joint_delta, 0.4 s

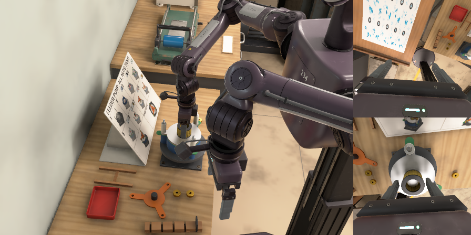R joints 64 69 -97 106 -62 -17 -42, 372 -324 150, 0 0 -100, -26 -97 0, 72. L joints 161 48 -142 112 -84 40 135, 415 298 541, 0 0 -100, 0 -100 0, 110. Torso joints 923. Base. Camera 611 836 1245, -13 -74 -66, -99 14 4

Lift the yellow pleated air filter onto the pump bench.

R501501501500498502500492 B500500500
